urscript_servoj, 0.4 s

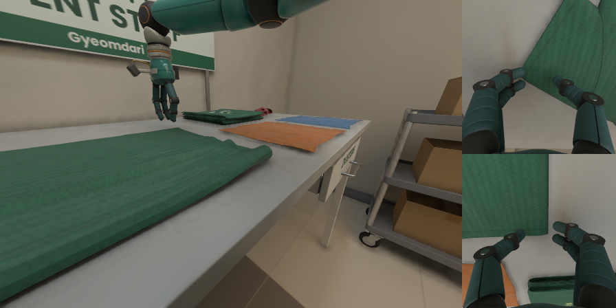R joints 120 45 -78 53 95 -92 25, 673 -166 849, 0 0 -100, 99 16 0, 44, tips 0 -31 146, 12 30 147, -12 30 147. L joints 117 53 -77 35 -86 93 -163, 695 340 851, 0 0 -100, -99 -16 0, 44, tips 0 31 146, 12 -30 147, -12 -30 147. Torso joints 339. Base. Head -34 20. Camera 166 -52 900, 78 -53 -34, -56 -83 0
servoj([2.0944, 0.7852, -1.3590, 0.9169, 1.6633, -1.6119, 0.4328]) # right
rq_move(166) # right
set_thumb([0.000, -0.031, 0.146]) # right
set_index([0.012, 0.030, 0.147]) # right
set_middle([-0.012, 0.030, 0.147]) # right
servoj([2.0426, 0.9255, -1.3433, 0.6077, -1.4952, 1.6259, -2.8388]) # left
rq_move(167) # left
set_thumb([0.000, 0.031, 0.146]) # left
set_index([0.012, -0.030, 0.147]) # left
set_middle([-0.012, -0.030, 0.147]) # left
set_torso([0.339])
set_base([0.000, 0.000, 0.0000])
set_head([-0.5983, 0.3499])

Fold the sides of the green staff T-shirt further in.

servoj([2.0894, 0.7819, -1.3591, 0.9155, 1.6599, -1.6046, 0.4341]) # right
servoj([2.0372, 0.9265, -1.3440, 0.6147, -1.4966, 1.6200, -2.8356]) # left
set_base([0.000, 0.000, -0.0001])
set_head([-0.5972, 0.3505])
